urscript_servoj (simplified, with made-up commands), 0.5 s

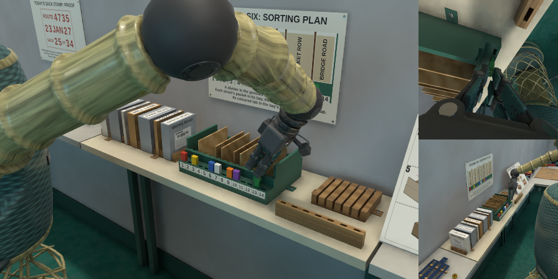R joints 127 36 39 99 -28 -61 -95, 710 -147 102, -27 42 -87, -86 -51 2, 11. Torso joints 509. Base. Camera 294 -976 585, 30 87 -40, 94 -33 -3
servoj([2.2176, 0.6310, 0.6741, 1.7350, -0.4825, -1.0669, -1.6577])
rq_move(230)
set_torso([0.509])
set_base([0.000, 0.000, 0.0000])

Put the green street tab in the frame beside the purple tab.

servoj([2.2090, 0.6299, 0.6712, 1.7376, -0.4864, -1.0553, -1.6609])
rq_move(255)
set_base([0.000, 0.000, -0.0003])
